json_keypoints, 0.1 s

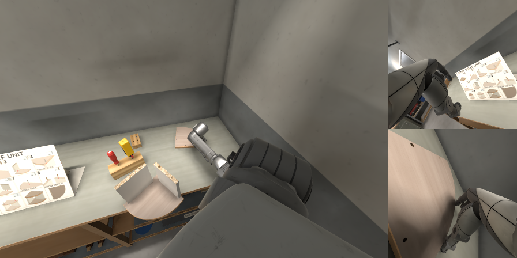R 512 -706 16, -14 -39 -91, 91 -42 4, 72, tips 9 -10 133, 16 111 135, 7 47 81, -11 44 72. L 692 252 417, 42 13 -90, -91 9 -41, 42, tips 12 -11 131, 16 -91 132, 7 -47 80, -11 -44 71. Base. Head -53 42. Camera 105 -69 766, 44 -59 -67, -80 -60 0
{"right": {"points": [529.0, -659.2, 125.1, 470.4, -686.3, 13.9, 554.2, -725.4, 17.8], "thumb": [8.8, -9.6, 132.9], "index": [15.7, 110.9, 134.5], "middle": [6.9, 47.2, 80.6], "ring": [-10.6, 43.6, 71.6]}, "left": {"points": [641.0, 236.4, 525.0, 663.4, 255.2, 404.6, 719.6, 249.6, 430.2], "thumb": [12.3, -10.7, 130.9], "index": [16.2, -91.0, 131.9], "middle": [6.8, -46.9, 80.2], "ring": [-10.8, -43.6, 71.1]}, "base": [0.0, 0.0, 0.000], "head": [-0.931, 0.734]}

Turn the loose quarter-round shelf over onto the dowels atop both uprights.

{"right": {"points": [530.6, -628.8, 124.0, 469.7, -652.3, 13.0, 552.6, -695.5, 16.0], "thumb": [9.1, -10.4, 133.0], "index": [18.0, 114.3, 133.6], "middle": [7.0, 47.2, 80.5], "ring": [-10.6, 43.6, 71.5]}, "left": {"points": [641.2, 237.2, 524.8, 663.6, 255.8, 404.3, 719.9, 250.2, 430.0], "thumb": [12.1, -10.6, 130.9], "index": [15.7, -91.1, 131.5], "middle": [6.8, -47.4, 79.9], "ring": [-10.8, -43.5, 70.7]}}
